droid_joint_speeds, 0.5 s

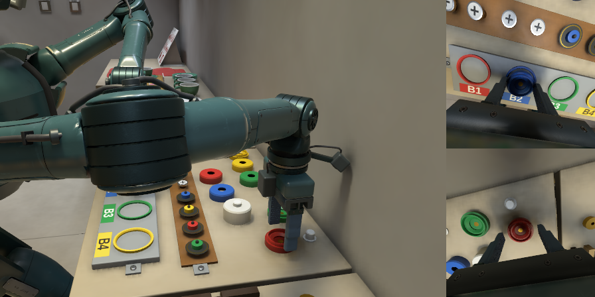R joints 105 32 -110 80 -75 81 -136, 543 -186 30, 0 0 -100, 0 -100 0, 69. L joints 121 23 -112 129 -71 67 -83, 290 55 40, -1 1 -100, 0 -100 0, 55. Torso joints 263. Base. Camera 323 -681 391, 21 91 -37, 98 -21 2

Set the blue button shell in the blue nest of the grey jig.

[-0.03, 0.00, -0.01, 0.00, -0.02, -0.04, 0.01, 0.54, -0.03, -0.01, -0.03, 0.00, -0.04, -0.02, 0.03, 0.37, 0.000, 0.000, 0.000, 0.000]
